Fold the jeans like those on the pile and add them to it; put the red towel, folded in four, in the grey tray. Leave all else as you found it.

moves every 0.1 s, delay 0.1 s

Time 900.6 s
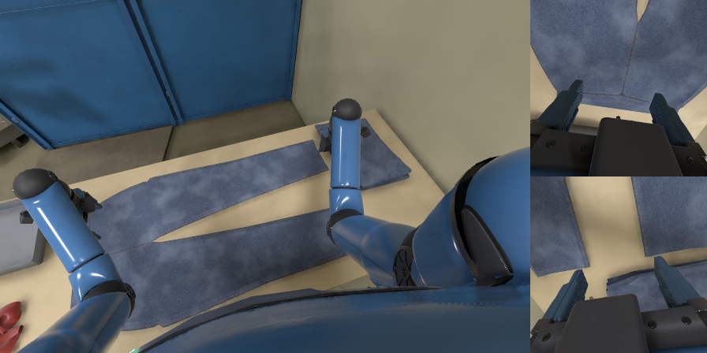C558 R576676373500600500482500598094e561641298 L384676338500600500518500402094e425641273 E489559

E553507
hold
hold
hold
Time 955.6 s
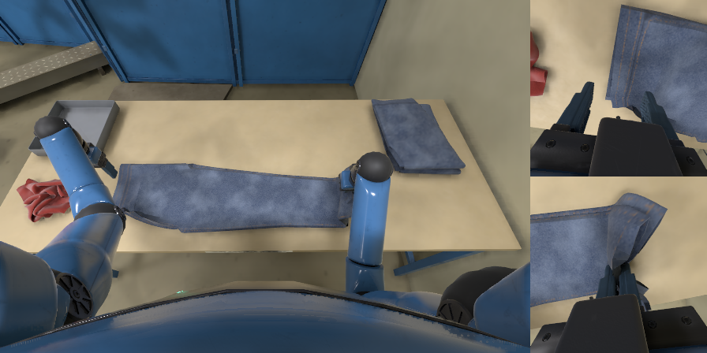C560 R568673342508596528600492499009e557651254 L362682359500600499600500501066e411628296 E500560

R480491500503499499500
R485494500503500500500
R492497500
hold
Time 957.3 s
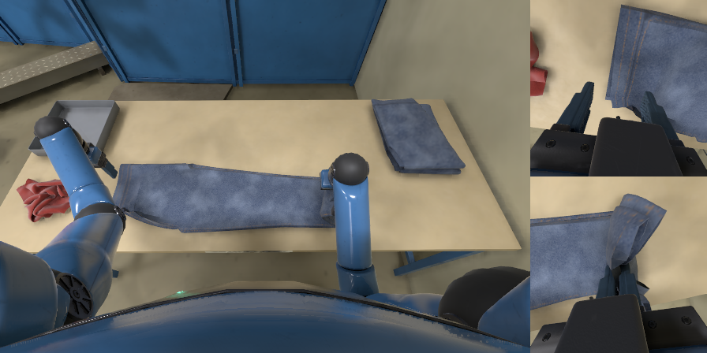C560 R552668342510594534599489499009e555651253 L362682359500600499600500501066e411628296 E500560

R469495500502500500500
R469497500502500500500
R469498500
R469499500
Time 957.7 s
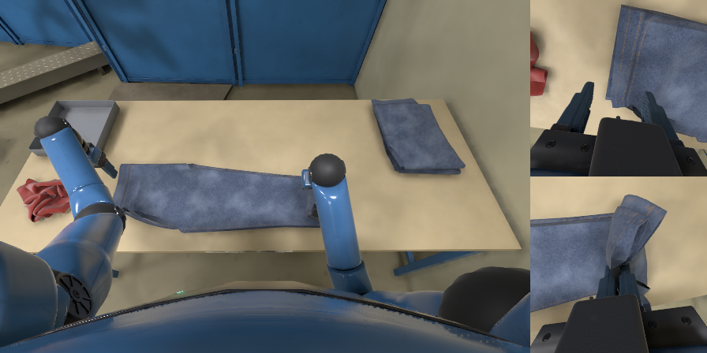C560 R538666342511593536599489499009e554651255 L362682359500600499600500501066e411628296 E500560

R469500500
R469502500498500499500
R469504499497500498500
R468505499498500498500
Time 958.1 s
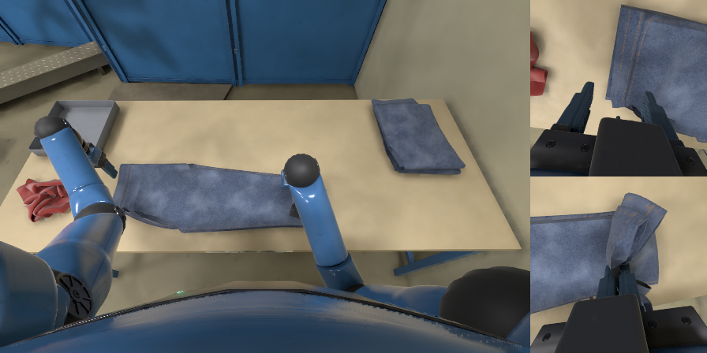C560 R526666342511593535599488499009e551650259 L362682359500600499600500501066e411628296 E500560

R469506500498500499500
R469507500497500499500
R470508500497500499500
R471509500497500498500
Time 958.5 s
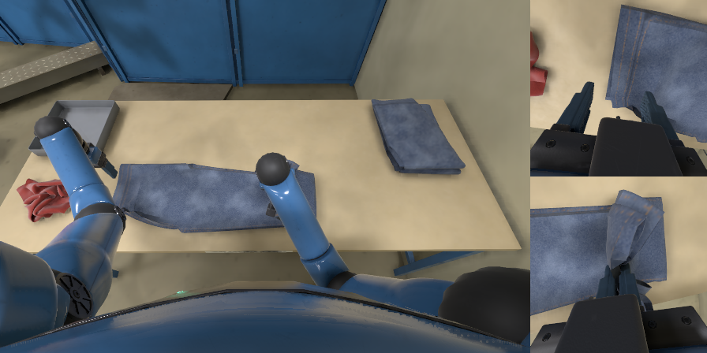C560 R513669342514594531599486498009e545649265 L362682359500600499600500501066e411628296 E500560

R471510500496501498500
R471510499495501497500
R472512499494501497500
R473514500494501497500
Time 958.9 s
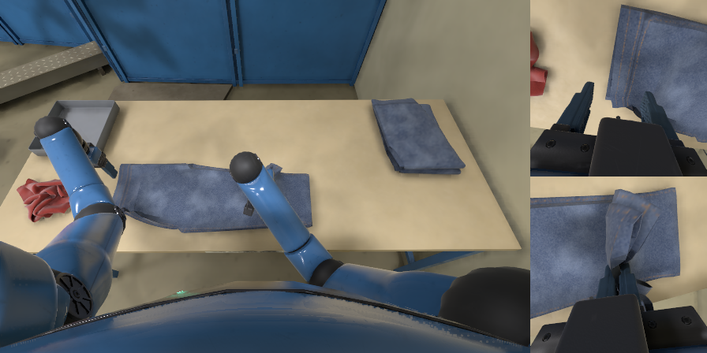C560 R498675342519595524598481498008e535645272 L362682359500600499600500501066e411628296 E500560

R473516500494500497500
R474517500494500497500
R475517500494501497500
R476517500494501497500
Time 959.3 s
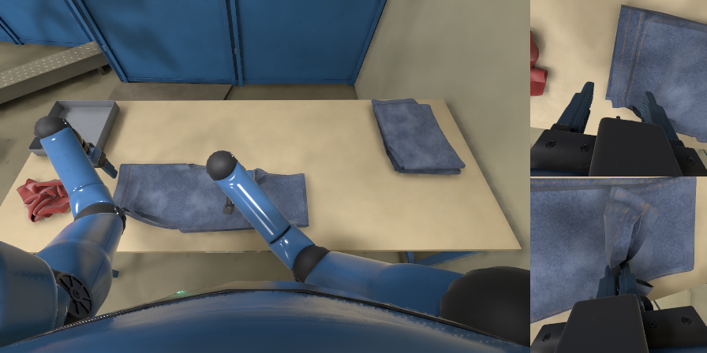C560 R488681342524596516597476499008e529642277 L362682358500600499600500501066e411628296 E500560

R477518499495501497500
R478520499495501496500
R480520500495500496500
R482519500495500497500
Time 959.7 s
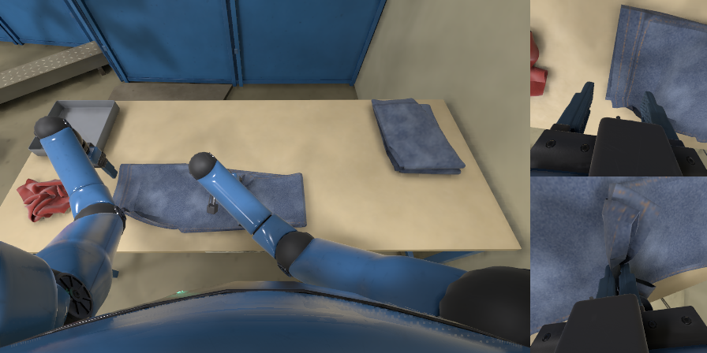C560 R477691342531595506595469500008e516633285 L362682359500600499600500501066e411628296 E500560

R485517500496501498500
R489513500497501498500
R493508499
R497503499
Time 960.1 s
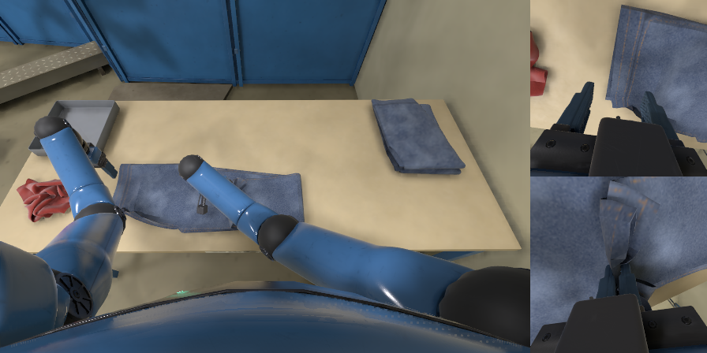C560 R471698342535594500594465500008e509626290 L362682358500600499600500501066e411628296 E500560

hold
hold
hold
hold
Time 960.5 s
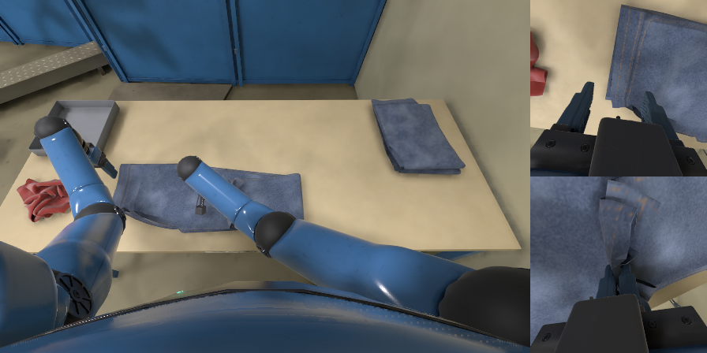C560 R471699342534594500594466500008e509626290 L362682359500600499600500501066e411628296 E500560

R499504500499500502500
R498507500499500505500
R497507499500500507500
R498504500500500507515
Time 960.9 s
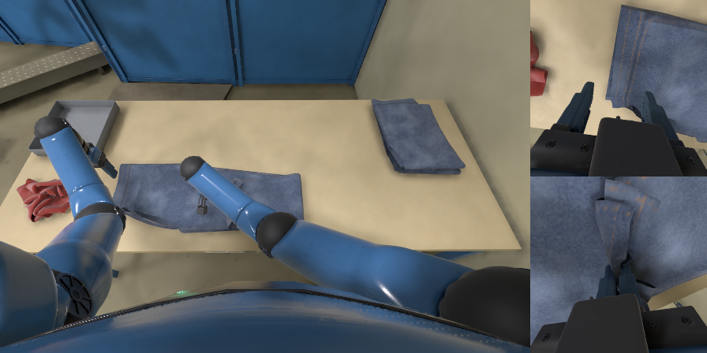C560 R470701342528596500596472501008e511628289 L362682358500600499600500501066e411628296 E500560

R499502500500500507510
R499500500500500507526
R499499500500500507500
R499498500500500507533
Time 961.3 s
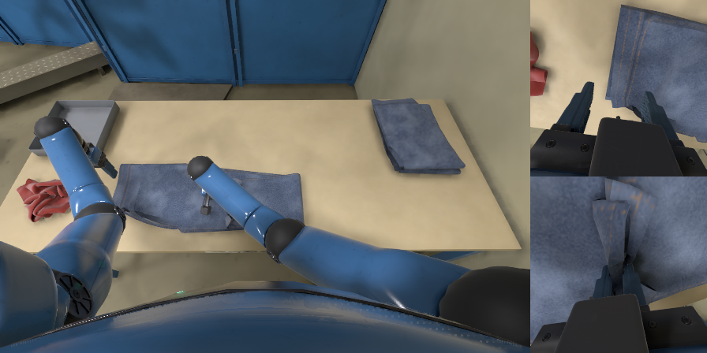C560 R469701342518598500598482501023e516632288 L362682359500600499600500501066e411628296 E500560

R501498500500500507500
R502497500500500507526
R502497499500500507500
R502497500500500507511
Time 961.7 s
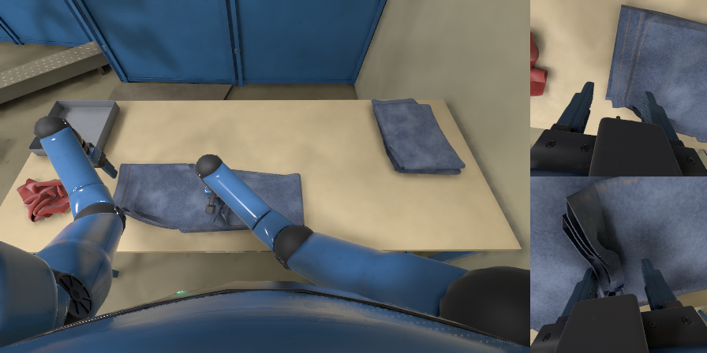C560 R470700342508600500600492501061e521636285 L362682359500600499600500501066e411628296 E500560

R504497500500500507500
R505496500500500507511
R506496500500500507500
R507495500500500507511
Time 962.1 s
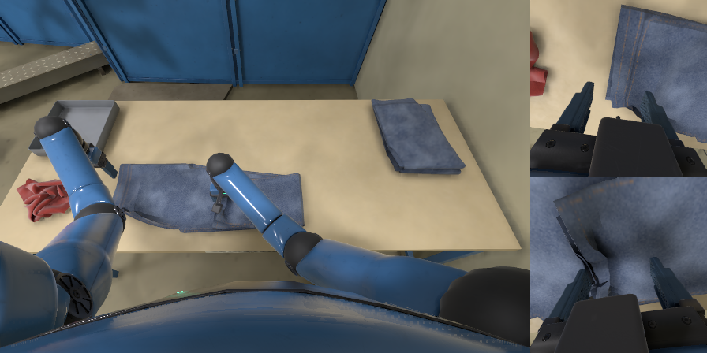C560 R471699342498600500600502501083e525638283 L362682359500600499600500501066e411628296 E500560

R508495500500500506500
R508495499500500506500
hold
R501499500
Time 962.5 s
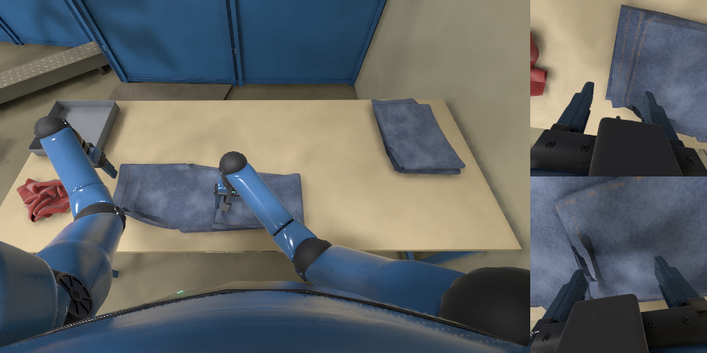C560 R475697342489599500599511501094e531642280 L362682359500600499600500501066e411628296 E500560

hold
hold
R504491500501500500500 L501504500
R508482499502500500500 L501507500501500499500
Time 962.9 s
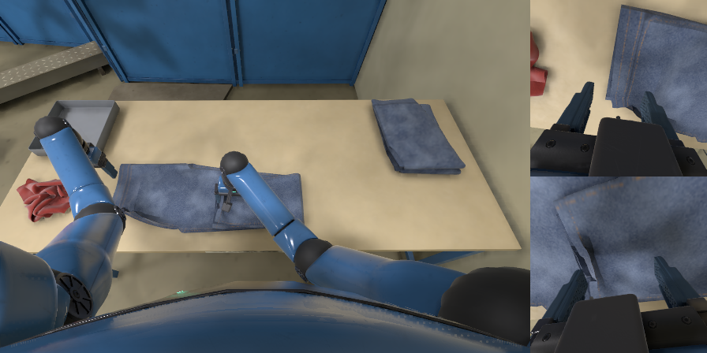C560 R475695342489599500599511501094e532642279 L363682359500600499600500501066e412628296 E500560

R513478499503500499500 L502510500501500498500
R517479500503501499500 L502511501
R521486500502501499500 L501511501500500499500
R524494499501500499500 L501509501
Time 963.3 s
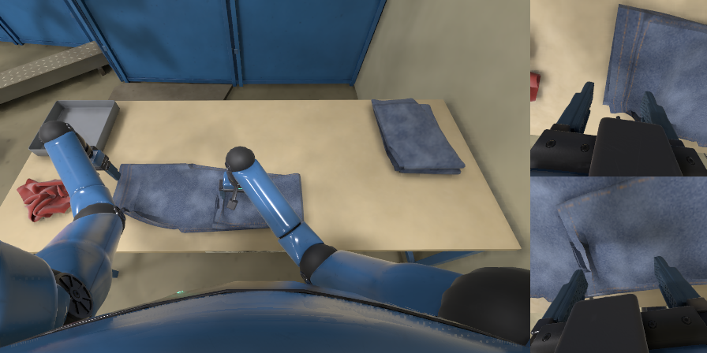C560 R482687342490599505599510500094e535644277 L363687359502600500600498501066e411628296 E500560

R527497499 L501509501
R528498500500500498500 L501508500
R529498500501500498500 L501508500501500499500
R530497500 L501508500501500499497
